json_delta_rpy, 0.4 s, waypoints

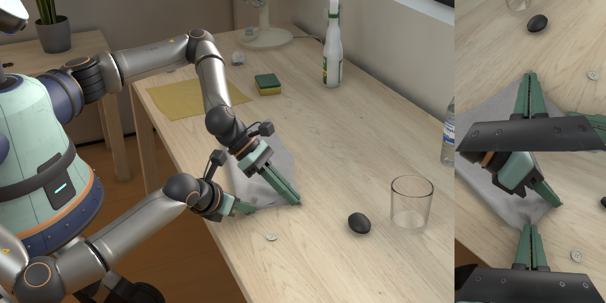R 488 173 15, 21 76 -61, 96 -27 0, 2. L 564 239 16, 72 -1 -69, -1 -100 0, 2. Camera 945 -752 745, -41 76 -50, 90 44 -7

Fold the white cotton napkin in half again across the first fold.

{"right": {"position": {"x": 0.3, "y": -0.8, "z": 25.7}, "rotation": {"roll": -0.7, "pitch": 0.4, "yaw": 0.0}, "grip": 0.00}, "left": {"position": {"x": 0.0, "y": 1.2, "z": 26.2}, "rotation": {"roll": 0.0, "pitch": 0.5, "yaw": 0.1}, "grip": 0.00}}
